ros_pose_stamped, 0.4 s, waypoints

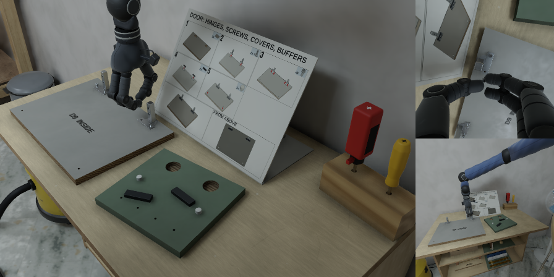R 785 -79 70, 0 -1 -100, -96 27 0, 0, tips 0 -13 158, 15 9 160, -15 10 160. Base. Camera -70 -589 662, 76 28 -59, 33 -94 -1
pose: {position: {x: 0.7854, y: -0.0786, z: 0.0704}, orientation: {x: 0.606, y: -0.796, z: 0.003, w: 0.002}}
gripper: {position: 0.0000}
thumb: {thumb_x: 0.0000, thumb_y: -0.0128, thumb_z: 0.1581}
index: {index_x: 0.0152, index_y: 0.0092, index_z: 0.1599}
middle: {middle_x: -0.0152, middle_y: 0.0103, middle_z: 0.1597}
base: {forward: 0.0000, left: 0.0000, turn_left: 0.000}

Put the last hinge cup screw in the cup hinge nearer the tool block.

pose: {position: {x: 0.7854, y: -0.0786, z: 0.0384}, orientation: {x: 0.608, y: -0.794, z: 0.004, w: -0.001}}
thumb: {thumb_x: 0.0000, thumb_y: -0.0122, thumb_z: 0.1580}
middle: {middle_x: -0.0152, middle_y: 0.0098, middle_z: 0.1596}
base: {forward: -0.0003, left: 0.0004, turn_left: 0.000}
